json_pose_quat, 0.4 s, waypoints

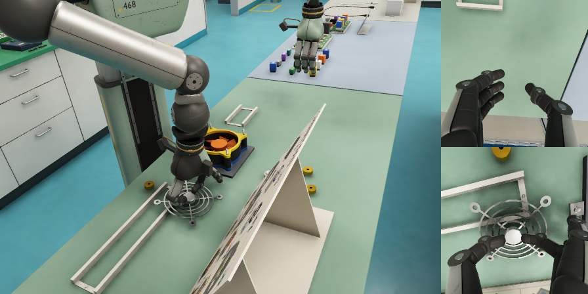R 482 -155 20, -14 -6 -99, -29 96 -2, 24, tips 0 -23 129, 23 91 138, 0 18 130, -23 93 137. L 369 395 163, 0 -2 -100, -41 91 -2, 36, tips 0 28 145, 23 -26 147, 0 -26 146, -23 -26 147. Base. Camera 1059 -462 573, -68 49 -54, 62 78 -8
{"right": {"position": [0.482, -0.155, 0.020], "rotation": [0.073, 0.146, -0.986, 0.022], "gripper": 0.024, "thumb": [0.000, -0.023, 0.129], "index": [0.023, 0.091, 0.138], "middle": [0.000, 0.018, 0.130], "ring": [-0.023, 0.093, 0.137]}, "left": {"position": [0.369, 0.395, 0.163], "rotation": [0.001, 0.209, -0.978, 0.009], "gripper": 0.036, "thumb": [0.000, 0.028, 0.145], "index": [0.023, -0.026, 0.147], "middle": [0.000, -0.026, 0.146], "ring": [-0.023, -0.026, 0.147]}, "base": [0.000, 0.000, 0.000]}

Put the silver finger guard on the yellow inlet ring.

{"right": {"position": [0.473, -0.147, 0.081], "rotation": [0.066, 0.148, -0.986, 0.020], "gripper": 0.009, "thumb": [0.000, -0.018, 0.127], "index": [0.023, 0.087, 0.141], "middle": [0.000, 0.010, 0.127], "ring": [-0.023, 0.090, 0.139]}}
